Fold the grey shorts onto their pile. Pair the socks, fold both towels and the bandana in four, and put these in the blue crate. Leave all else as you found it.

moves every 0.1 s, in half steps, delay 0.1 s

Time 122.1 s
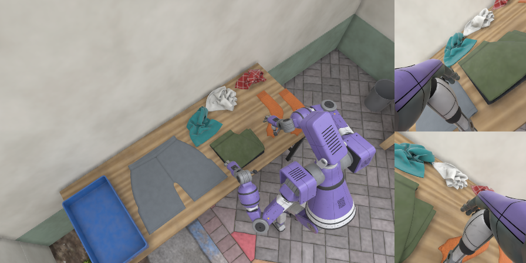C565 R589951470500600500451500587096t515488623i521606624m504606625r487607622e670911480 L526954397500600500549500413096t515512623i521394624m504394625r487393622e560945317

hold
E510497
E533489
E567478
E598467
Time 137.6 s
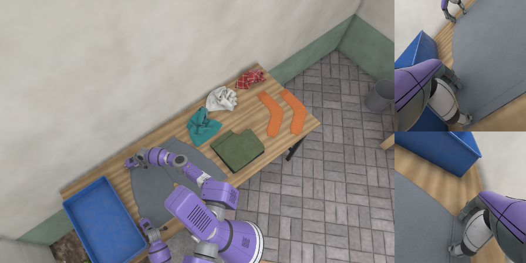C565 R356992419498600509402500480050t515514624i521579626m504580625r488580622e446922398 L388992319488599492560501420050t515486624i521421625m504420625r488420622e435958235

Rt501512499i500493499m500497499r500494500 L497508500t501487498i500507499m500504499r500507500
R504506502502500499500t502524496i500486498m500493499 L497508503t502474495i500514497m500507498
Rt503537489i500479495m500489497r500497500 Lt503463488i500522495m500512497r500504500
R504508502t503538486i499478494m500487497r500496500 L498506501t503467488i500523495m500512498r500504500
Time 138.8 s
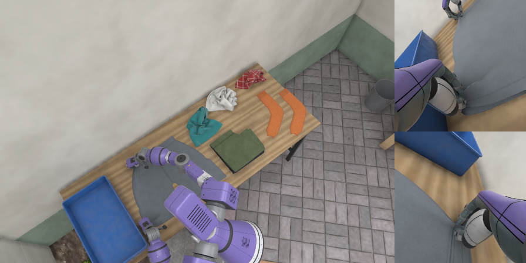C565 R357992420497599510402500480005t516542621i521561624m504563624r488561622e448923400 L387992321487599492560501420003t516458621i521442624m504438624r488439622e434958237

R508510504t501508498i500492498 L497508500t500497499m500502500
R508508504t502516493i499488495m500494498 L498508501t501488496i500507498m500505499r500502500
Rt503521490i499484494m500493497 L498508501t502483493i499510497m500506498
R507510502t503525487i499481492m500491497r500499500 L496508501t503474487i499515494m500509497
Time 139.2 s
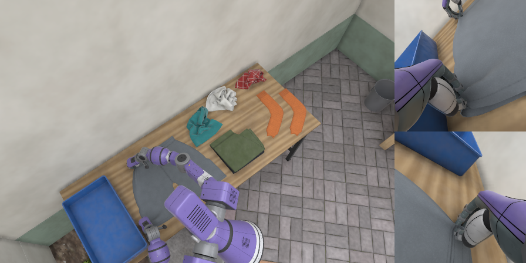C565 R358992420497599510402500480003t516543621i521560624m504561624r488558622e449923401 L387992321487599491560501420002t516459621i521444624m504440624r488443622e434958237

R507508502t504526486i499480492m501490497 L497508503t504473485i499517493m500509496r500502500
R507508502i499479491r500498500 Lt504471484i499518492m501510496
R505510503t504527485i499478491m501489496r500498500 L497508503t504470484i499519492r500502500
R505510503r500498500 Lm501510496
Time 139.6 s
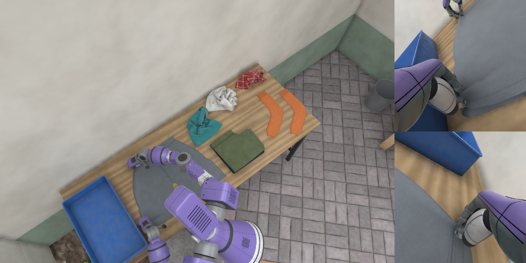C565 R359992420498599510402500480001t516545620i519560625m504560625r488557622e451923402 L386992321487599491560501420000t515458621i519443624m504442624r488445622e434958238

Ri501477490m500489495r500498500 Lt506470483i504521491r500502500
R504508505t505526485 Lt506469483m500510496
Ri502476490m500489495
R503510500t503527485m500488495r500499500 L500506500i503522491
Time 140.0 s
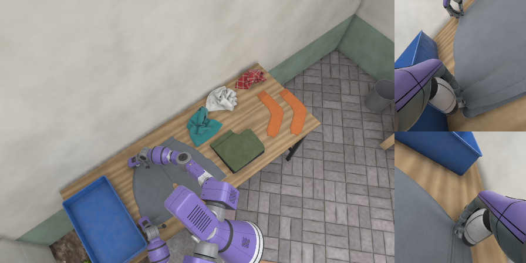C565 R359992420497599510402499480000t517545621i522560625m504560625r488555622e451923402 L386992322487599491560500420000t514458622i517443624m504443624r488447622e433958238

Lm501510495r500501500
Rr500499500 Lm501511495
Rt501529484i495477490m501488495r500499500 Lt505468482i500522490
Lr500501500
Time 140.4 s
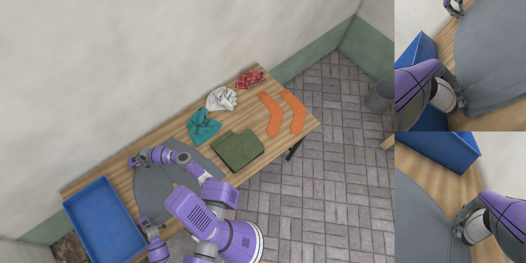C565 R359992420497599510402499480000t519544621i525559625m504558625r488554622e451923402 L386992322487599491560501420000t516458622i520444625m505443625r488448622e433958238

Rr500499500
Rt503529483i499475489r500499500
R503508503 L503506500m500511495
R503504503r500499500 L504494502
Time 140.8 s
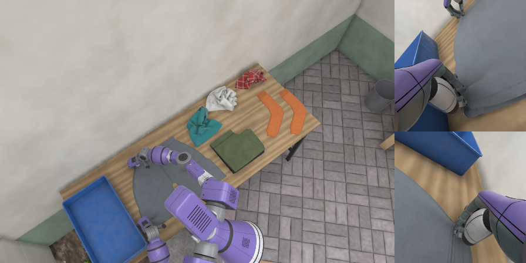C565 R359992420497599510402500480000t517545621i520560626m504557625r488553622e451923402 L386992322487599491560501420000t517458622i523444625m505443625r488449622e433958238

R503498500m501488494 L505480503500500497500t503467481
R503488500i498475489 L507462505502500496500i496522489
R504478502t503530483 L511450507502500496500m499511494r500501500
R504474502 L513442510502500496500
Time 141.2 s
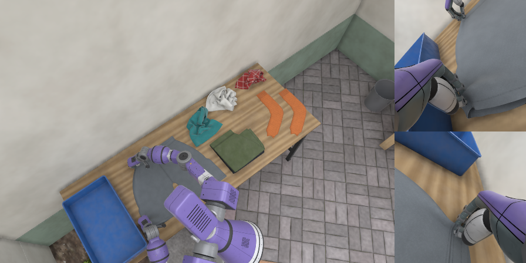C565 R360990420498599510402500480000t518544621i522559626m504557625r488552622e452922404 L387986322489599492560500420000t517458622i523444625m505444625r488449622e432957239

R504474502499500498500i498474488r500499500 L514440512502502496500
R501474502 L517442512503504495500i496523489m501507497
R503472503t503530482 L518440513503506495500t504469482
R504472505 L521440517504506492500i496524489m501507497
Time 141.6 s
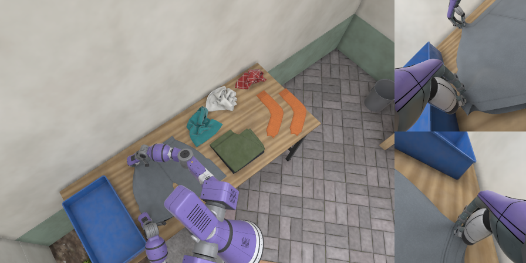C565 R360984421499600510402501479000t517545622i520560626m504557625r488551622e454919406 L391973325492600495558500419000t517456622i523443625m504448623r488450622e428955242

R505474503 L525442518504506492500
R507476505 L528444519504506492500t504469482m501508496
R507476505 L528446519503506495500r500501500
R507476505 L530452522503506495500t504468481i497525488
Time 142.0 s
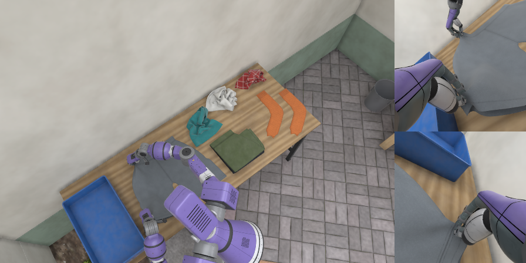C565 R362978422499600509402501480000t517545622i520560626m504557625r488551622e456917409 L397960329497600498555499416000t516456622i523443626m504448623r488450622e424953247

R508478507 L532456523503508495500e478482528
R508482507 L534460526502508496500e469472519
R508484507 L535464528500506497500e468466521
R508484507 L539464530502506499500e466462522
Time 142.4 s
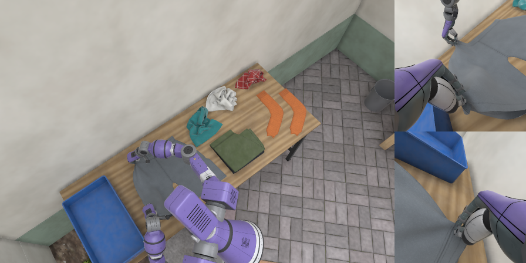C565 R363974423499600510402501480000t517545622i520560626m504557625r488551622e458915411 L404951334500600499550500413000t516455622i521443626m505448623r488450622e419948253

R509486508 L542468533502506499500e463456522
R510486510 L546470535500506500500e463450524
R511486507 L546474535500508500500e467450526
R509490505 L542480530e474456526
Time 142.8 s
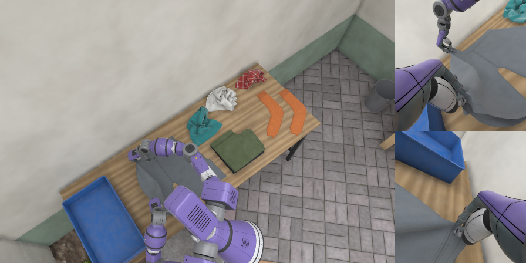C565 R365970425499600509402501480000t517545622i520560626m504557625r488551622e461913413 L413944342500600500546500411000t516455622i521443626m505448623r488450622e412939258

R508492507 L536486525500504497500e480464523
R505494506 L526490520500504497500e487472518
R504496505 L518494516500504500500e493480513
L509496508
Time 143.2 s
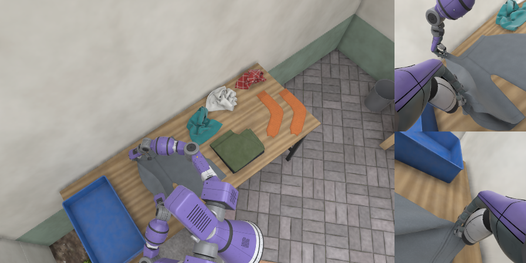C565 R367969426499600509402501479000t517545622i520560626m504557625r488551622e462913414 L420941347501600500543499410000t516455622i521443626m505448623r488450622e407931263

hold
hold
hold
hold
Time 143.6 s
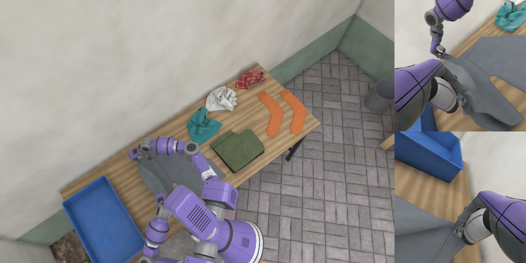C565 R367969426499600509402501480000t517545622i520560626m504557625r488551622e463912414 L421941347500600500543500409000t516455622i521443626m505448623r488450622e407929264

hold
hold
hold
hold
hold
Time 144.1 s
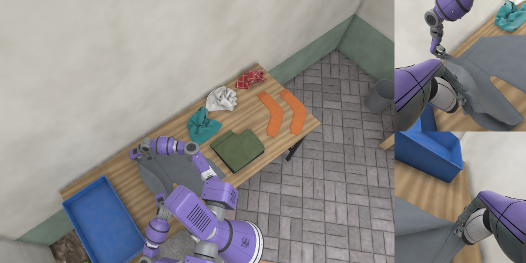C565 R367969426499600509402501480000t517545622i520560626m504557625r488551622e463912414 L421941347500600500543500409000t516455622i521443626m505448623r488450622e407930264

hold
hold
hold
hold
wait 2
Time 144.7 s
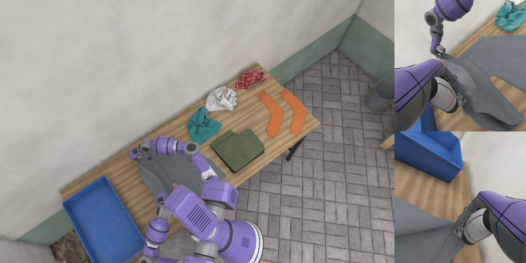C565 R367969426499600509402501479000t517545622i520560626m504557625r488551622e463912414 L421941347500600500543500409000t516455622i521443626m505448623r488450622e407930264

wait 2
B498497500
B494492500
B489486500
B484480500
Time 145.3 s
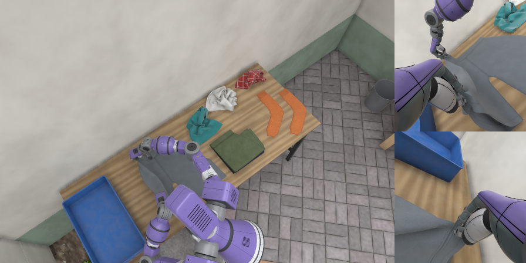C565 R369969427499600510402501479000t517545622i520560626m504556625r488551622e464912415 L423941349500600500543500409000t516455622i521443626m505448623r488450622e408930265

B479475499
B476471499
B474468500
B472466500
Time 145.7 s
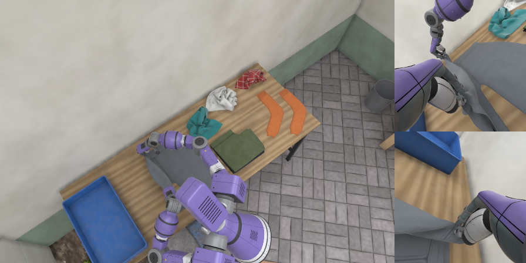C565 R381969437499600509402501480000t517545622i520560626m504556625r488551622e475912423 L435941358500600500542500409000t516455622i521443626m505448623r488450622e419930273

B471465500
R503500500 B472465499
B473466499
L500500500 B475469500
